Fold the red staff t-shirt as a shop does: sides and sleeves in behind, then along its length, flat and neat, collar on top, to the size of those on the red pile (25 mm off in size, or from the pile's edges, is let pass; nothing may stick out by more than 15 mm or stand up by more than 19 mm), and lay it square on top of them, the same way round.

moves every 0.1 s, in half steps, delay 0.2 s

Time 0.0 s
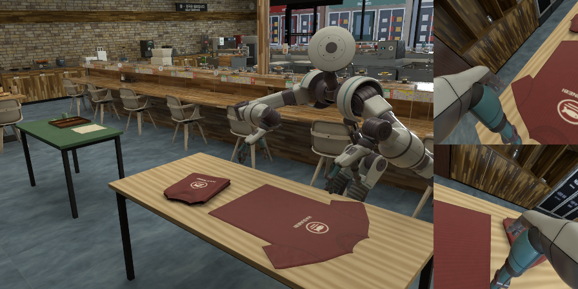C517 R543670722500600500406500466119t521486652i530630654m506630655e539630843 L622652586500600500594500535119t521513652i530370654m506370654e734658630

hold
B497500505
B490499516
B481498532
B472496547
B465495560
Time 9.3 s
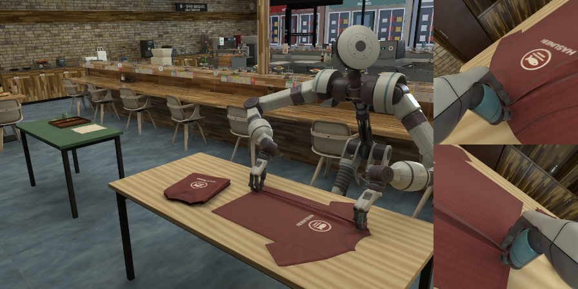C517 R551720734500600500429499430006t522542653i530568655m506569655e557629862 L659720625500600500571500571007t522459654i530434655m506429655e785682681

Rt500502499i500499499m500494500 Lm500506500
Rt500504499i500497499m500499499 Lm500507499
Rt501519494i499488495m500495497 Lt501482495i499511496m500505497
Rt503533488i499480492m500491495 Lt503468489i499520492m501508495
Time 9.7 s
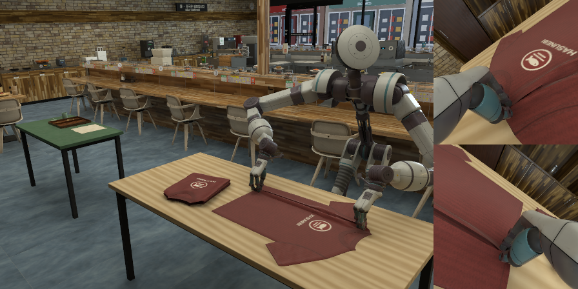C517 R551720734500600500429500430001t522543654i530563655m506564655e557629862 L658720625500600500571500571003t522459654i530437655m506435656e785682681

Rt504542481i499475487m501488493 Lt505457482i498527487m501511493
hold
Ri500473487m501491495
hold
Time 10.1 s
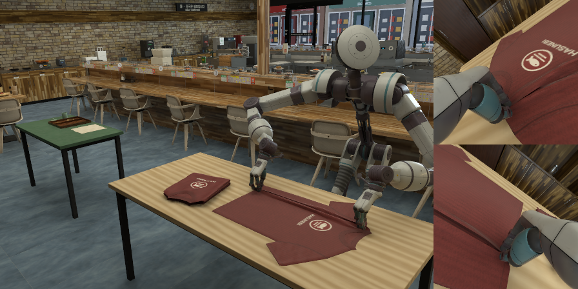C517 R551720734500600500429500430000t522546654i529564655m506561653e557629862 L659720625500600500571500571000t522457654i530437655m506437654e785682681

hold
Li497527487
Lt504458482
hold
Lt504458481m501512493
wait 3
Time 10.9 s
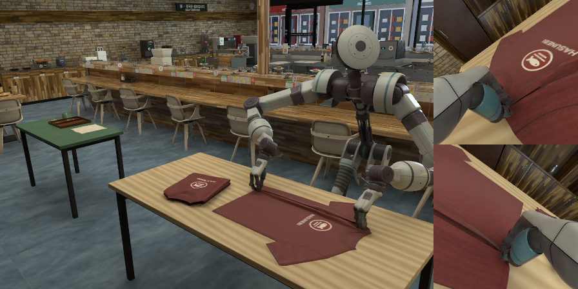C517 R551720734500600500429500430000t522547653i529563655m506561653e557629862 L659720625500600500571500571000t522457654i531437655m507437654e785682681

R499500498 L499500498
R496492498 L498492497
R494482494 L494482494
R492474491m501491495 L492472491
R489470490t505537483 L491468489
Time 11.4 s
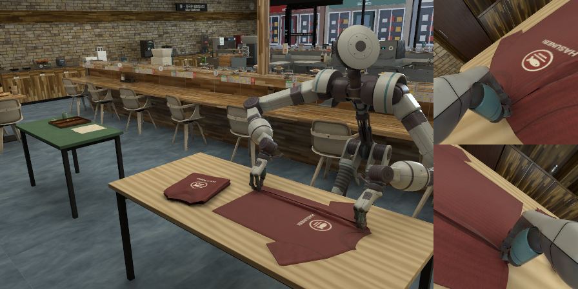C517 R551719733500600500429500430000t521548653i529563655m506561653e557628862 L658719624500600500571500571000t523457654i531437655m507437654e784682680

R488468489e491482494 L488468486
R486468485 L486468485
R482468483m501490495 L485470484
R481470481 L481470481
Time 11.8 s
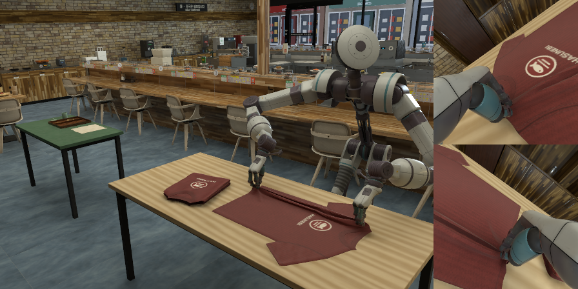C517 R548712731500600500429500430000t521550653i529562655m506561653e555625861 L656712622500600500571500571000t523457654i531437655m507437654e781681677

R481472481 L480472480
R481474481 L480474480
R481478481t506536483 L481478481
R483484485 L485484484
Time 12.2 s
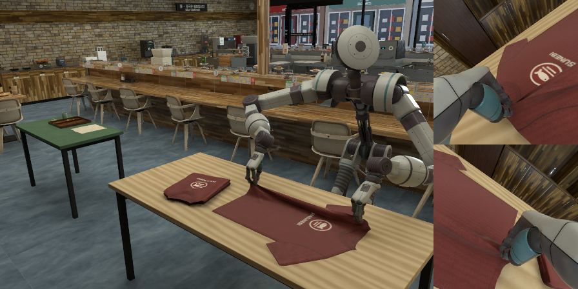C517 R544706727500600500429500430000t520550653i530562655m505560653e554624858 L652706618500600500571500571000t523457654i531437655m507437654e775680672

R488488489 L490488488
R494494494 L494494494
hold
hold
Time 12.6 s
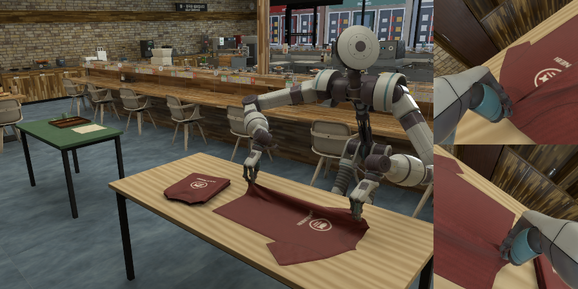C517 R541702724500600500429500430000t520550653i530562655m505560653e553623856 L649703615500600500571500571000t523457654i531437655m507437654e772679670

hold
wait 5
R496496498 L498496497
R493492493 L494490494498500501500
R489486490 L489486490
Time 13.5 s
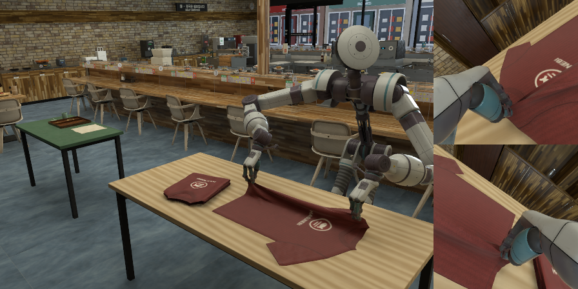C517 R541702724500600500429500430000t520550653i530562655m505560653e553623856 L649702615500600500571500571000t523457654i531437655m507437654e772679670

R488482489498500501500 L487482487
R485476484 L485476484498500501500
R481470481498500501500 L482472480
R476464478497500502500e493486486 L478468476498500504500
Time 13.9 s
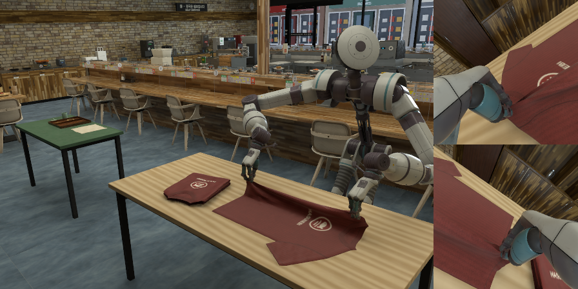C517 R538698721499600499429499430000t520550653i530562655m505560653e553623855 L646698612499600499571501571000t523457654i531437655m507437654e769679668

R472462475498500504500e492484484 L475462473
R474462474498500504500 L475460473497500502500
R473460473 L474460471497500502500
R471460474497500502500 L473460473497500502500
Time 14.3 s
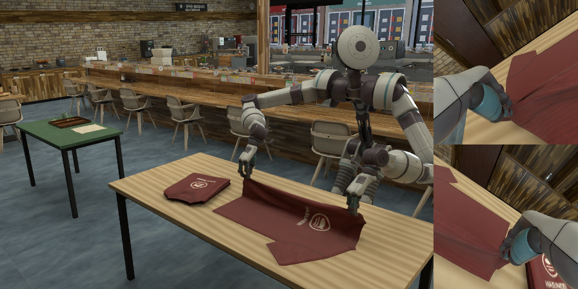C517 R533691716497600498429496430000t520550653i530562655m505560653e551620851 L641691607498600498571503571000t523456654i531437655m507437654e763677664

R474460474497500502500 L473458473497500502500
R474460474498500504500 L474460474498500504500
R472460475498500504500 L475460473498500504500
R474460474498500504500 L474460471497500502500
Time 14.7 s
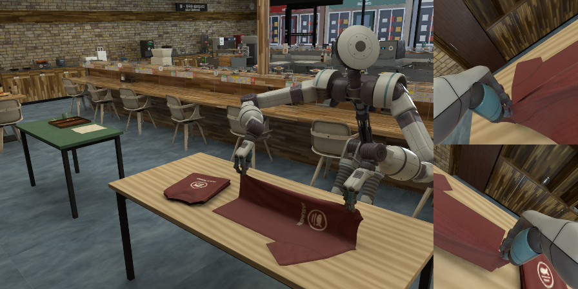C517 R527682710496600496429494430000t520550653i530562655m505560653e550619847 L635682601496600496571506570000t523456654i531437655m507437654e755674660

R474460474497500502500e493484478 L473460473497500502500
R474460474497500502500 L474460474497500502500
R471458474498500504500 L474460474498500504500
R474462474498500504500 L475460473498500504500
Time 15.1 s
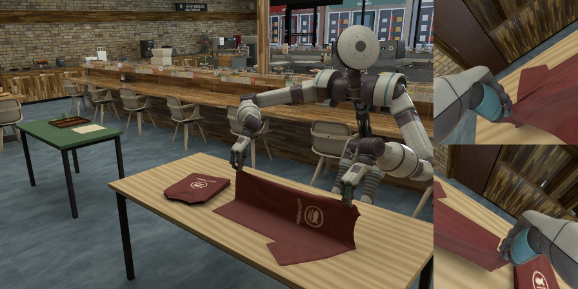C517 R521672704494600494429491430000t520550653i530562655m505560653e549616843 L629673595494600494571509570000t523456654i531437655m507437654e748670656

R473460473 L475460473497500502500
R472460475497500502500 L475460473497500502500
R472460475497500502500 L474460474497500502500
R476464478498500504500 L475464476497500502500
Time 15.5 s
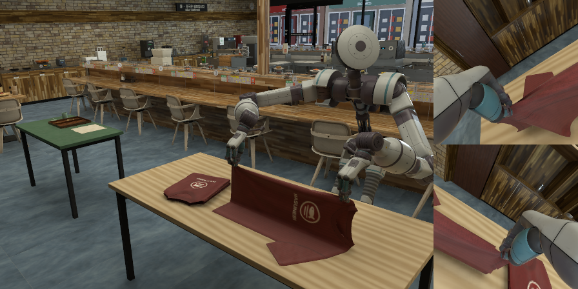C517 R515664698492599492430489430000t520550653i530562655m505560653e547614838 L623664589492599492570511570000t523456654i531436655m507437654e741666652

R480468480498500504500e495486482 L479466478497500502500
R483474485 L485474481498500504500
R486476485 L488478486
R491484489498500501500 L491484489498500501500
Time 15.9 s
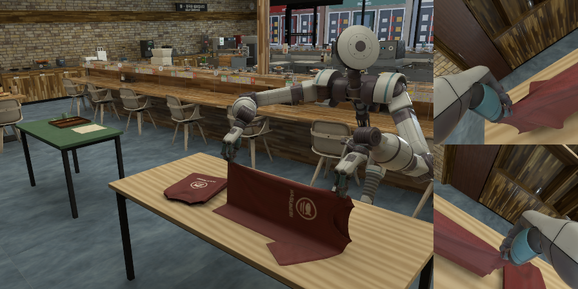C517 R511658695491599491430487430000t520550653i530562655m505560653e546612833 L619658585491599491570513570000t523456654i531436655m507437654e735663650

R493490493 L493488493
R494494499 L495494496
R497496499
hold
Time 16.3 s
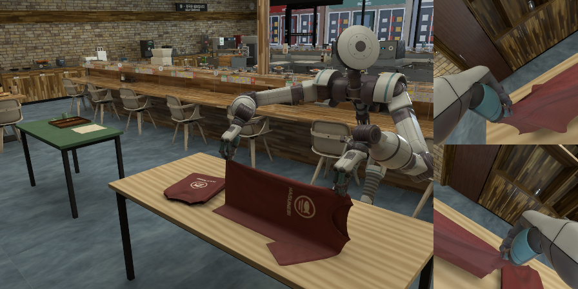C517 R509656693491599490430486430000t520550653i530562655m505560653e546611832 L617656583490599490570514570000t523456654i531436655m507437654e732661649

hold
hold
hold
hold
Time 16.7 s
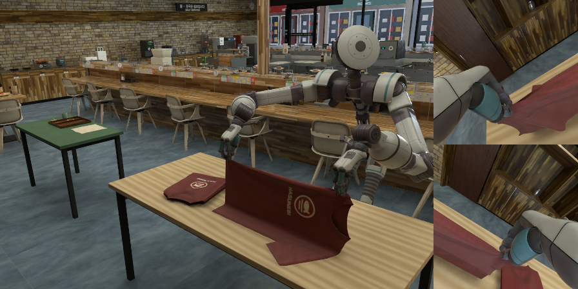C517 R509656693490599490430486430000t520550653i530562655m505560653e546611832 L617656583490599490570514570000t523456654i531436655m507437654e732661649

hold
hold
hold
hold
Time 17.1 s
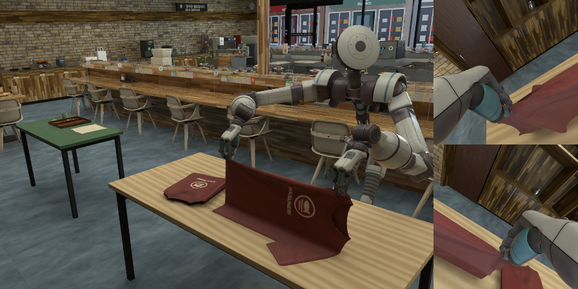C517 R509656693490599490430486430000t520550653i530562655m505560653e546611832 L617656583490599490570514570000t523456654i531436655m507437654e732661649

R496494498498500501500 L498494497498500501500
R494490494498500504500 L494490494497500502500
R490486492496500505500 L492486491496500505500
R489484490496500505500 L491484489496500505500
R489482490 L491482489
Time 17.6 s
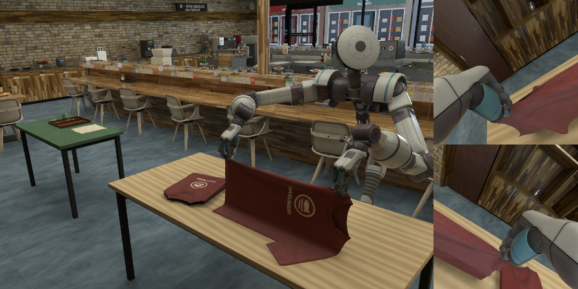C517 R508654692489599489430484430000t520550653i530562655m505560653e546611831 L616654582489599489570516570000t523456654i531436655m507437654e732661648

R492482491495500503500 L491484489497500502500
R490486492 L493486490495500503500
R491490494498500504500 L495488492
R495490496 L497490495
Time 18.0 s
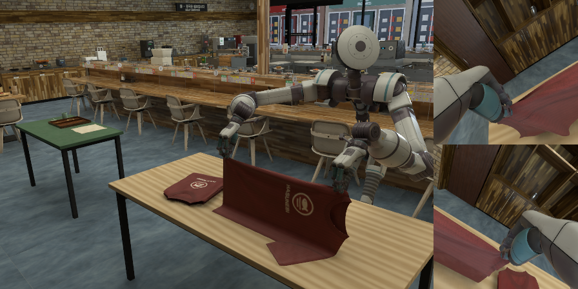C517 R506651690486598486431481431000t520549653i530561655m505560653e546611830 L614651580487598487570519569000t522456654i531436655m507437654e730659648

L499498498498500501500
R500500500 L500500500
hold
hold
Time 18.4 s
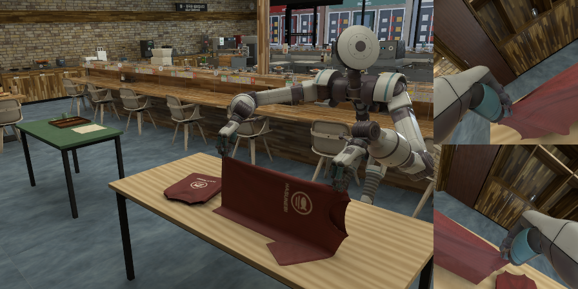C517 R505649689485598485431479431000t520549653i530561655m505560653e546611830 L614650579486598485569521569000t522456654i531436655m507437654e730659648

hold
hold
hold
hold
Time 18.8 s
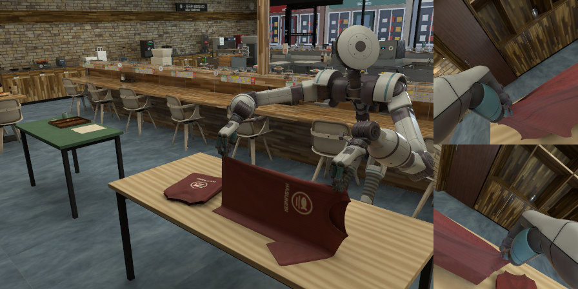C517 R505649689485598485431479431000t520549653i530561655m505560653e546611830 L614650579485598485569521569000t522456654i531436655m507437654e730659648

hold
hold
hold
hold
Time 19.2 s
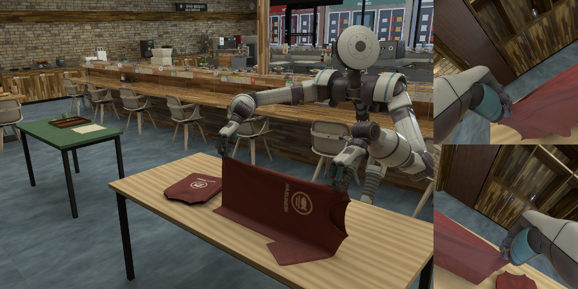C517 R505649689485598485431479431000t520549653i530561655m505560653e546611830 L614650579485598485569521569000t522456654i531436655m507437654e730659648

R501504502498500501500 L501504502
R502510503 L502510503
R504518507 L506518506499500503500
R507522507498502501500e502504511 L509522506
R509528511497502502500 L511528510498500501500
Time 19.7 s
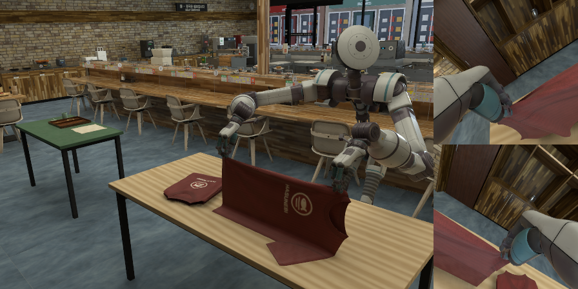C517 R505651689485598485431478431000t520549653i529561655m505560653e546612831 L614651579485598485569522569000t522456654i531436655m507437654e731661649

R513530513498500504500 L513528513497500502500
R516534518498500504500 L516534518497500502500
R521530522497500502500 L521532522496500505500
R525530527497500502500 L526530526
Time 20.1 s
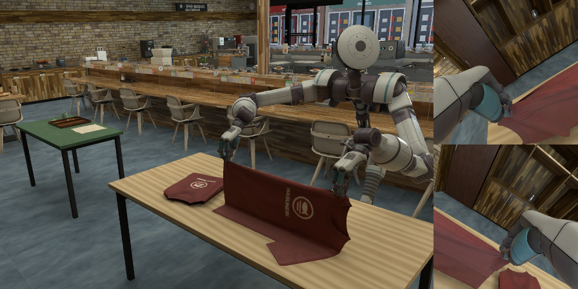C517 R508658692483597483431476432000t520549653i529561655m505560653e547614835 L617658582483597483569524569000t522456654i531436655m507437654e736665652

R530526531496500505500 L531528530497500502500
R532526531496500505500 L532524531497500502500
R531524533498500504500e507504536 L532526531498500504500
R531526530497500502500e507502536 L530526531498500504500
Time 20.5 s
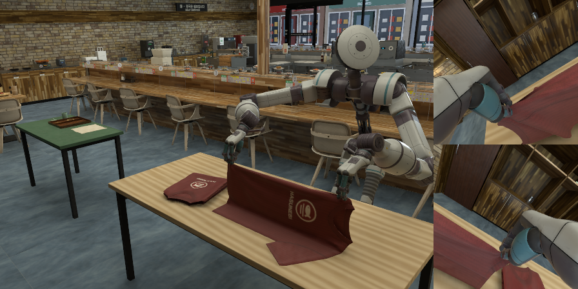C517 R514664698480596480432472433000t520549653i529561655m505560653e549617843 L623664588481596480568528568000t522456654i531436655m507437654e746671656

R530528531497500502500 L529528529497500502500
R529530529 L530528528497500502500
R529528529499500503500 L530528528
R530528528499500503500 L529530529498502501500
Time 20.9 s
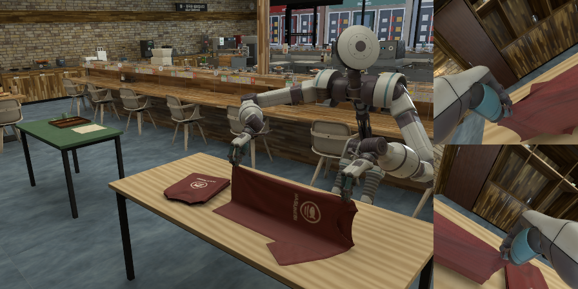C517 R520669704478595478432469433000t520549653i529561655m505560653e551619850 L629669594478595478567531567000t522456654i531436655m507437654e755676662

R529528529497500502500 L529528529497502502500e546510523
R527530530 L529528529e547510524
R529530529498500501500 L530528528499500503500e544512527
R527530527498500504500 L529530529499500503500e541514530
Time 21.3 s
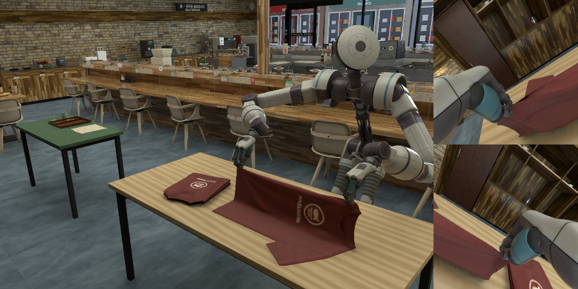C517 R526676710477594476433467434000t520549653i529561655m505560653e553621856 L635676600477594476567533566000t522456654i531436655m507437654e765679667

R527530527 L527532527497500502500e540514531
R524526525497500502500 L524526522497500502500e536512529
R521526522 L521526522e531510525
R516522518499500503500 L516520518498500501500e526508521
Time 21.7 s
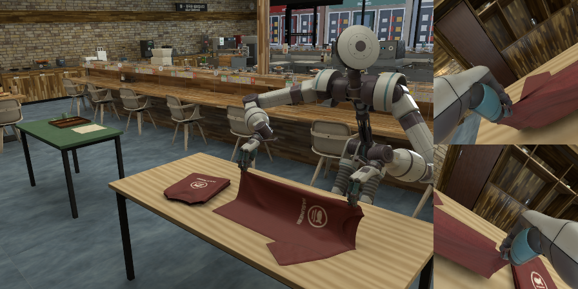C517 R532682716475593475434464434000t520549653i529561655m505560653e555623862 L641682606475593475566536566000t522456654i531436655m507437654e774682674

R516518513499500503500 L514518515498500501500e522506519
R511512510 L511512510498500501500e516504513
R507508507 L509510506e511502510
R503504505 Le506502506
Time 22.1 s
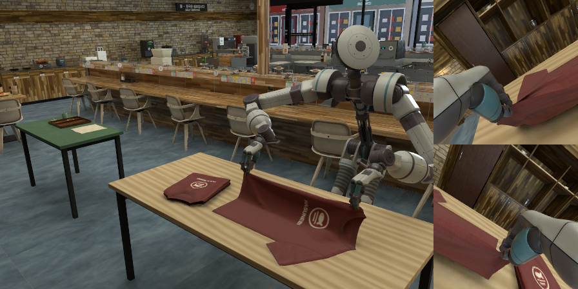C517 R535685719473593474434463435000t520549653i529561655m505560653e556624864 L644685609474593473566537565000t522456654i531436655m507437654e778683678

hold
L500500500
hold
R500500500498500501500
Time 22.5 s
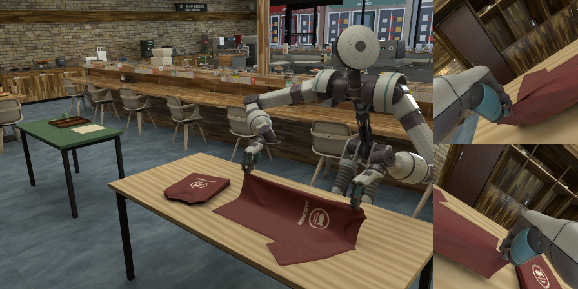C517 R536686720473593474434463435000t520549653i529561655m505560653e557624865 L644686609474593473566537565000t522456654i531436655m507437654e779683678

hold
hold
hold
hold
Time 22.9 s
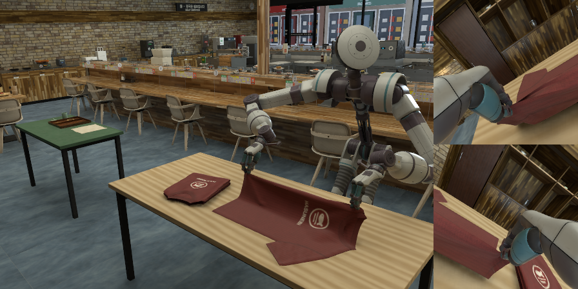C517 R536686720473593473434462435000t520549653i529561654m505560653e557624865 L644686609474593473566537565000t522456654i531436655m507437654e779683678

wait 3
R502502503 L502502503
R506506506 L507506507499500503500
R510510512498500501500 L512510511
R514512515497500502500 L514512515497500502500
R518516520498500504500 L518516517497500502500
R521520522498500504500 L521520522498500504500
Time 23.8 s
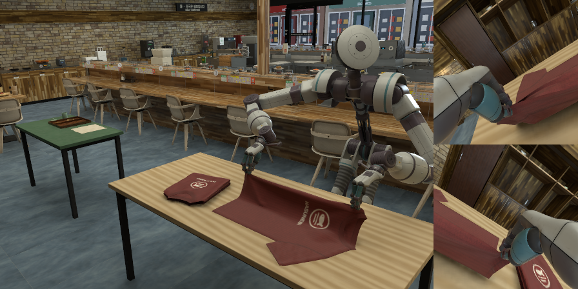C517 R537688721473592473434461435000t520549653i529561654m505560653e558625867 L646688611473592473566538565000t522456654i531436655m507437654e782684682

R526522526498500504500 L526522526498500504500
R530522531497500502500 L530522531497500502500
R531522533497500502500e510496522 L532522531497500502500
R532522534498500504500 L532522531497500502500
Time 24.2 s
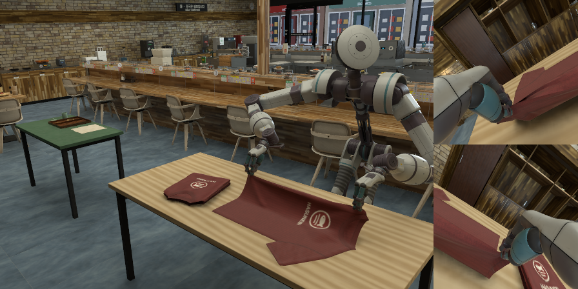C517 R543692727470591470436458436000t520549653i529561654m505560653e560626872 L652693617470591471565542564000t522456654i531436655m507437654e789686689

R531522530 L531524533
R531528530498500501500 L531526530498498501500
R527530527497500502500 L529528529497500502500
R526532529 L527532527497500502500
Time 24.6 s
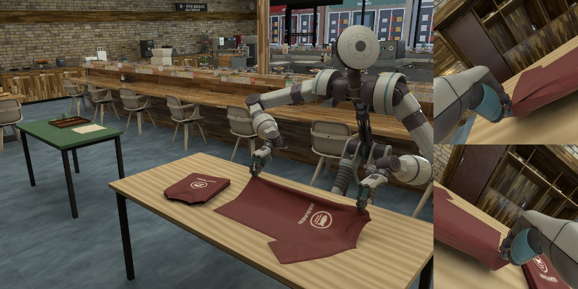C517 R549697733469590469436456437000t520549653i529561654m505560653e562626876 L658697623469590469564544563000t522456654i531436655m507437654e797687699

R527532527499500503500 L526532526e530500542
R526534526499500503500 L526534526499500503500e528500544
R525536524498500501500 L525536524498500504500e526502547
R525538524497500502500 L525538524
